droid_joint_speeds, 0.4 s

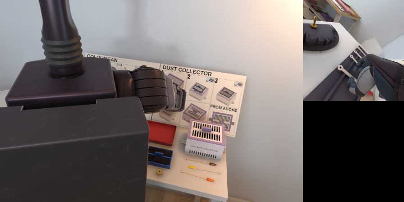R joints 49 35 -75 73 88 -42 -47, 509 -90 19, 0 0 -100, 35 94 0, 8, tips 14 25 90, 15 54 92, 5 37 62, -9 33 56, -18 33 50. Torso joints 752. Base. Camera -360 -62 722, 81 -22 -55, -23 -97 5

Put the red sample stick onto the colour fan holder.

[-0.03, -0.03, 0.01, -0.07, 0.02, 0.01, -0.07, 0.90, 0.000, 0.000, 0.000, 0.000, 0.000, 0.000, 0.000, 0.000, 0.000, 0.000, 0.000, 0.000, 0.000, 0.000, 0.000, 0.000, 0.000, 0.000, 0.000]
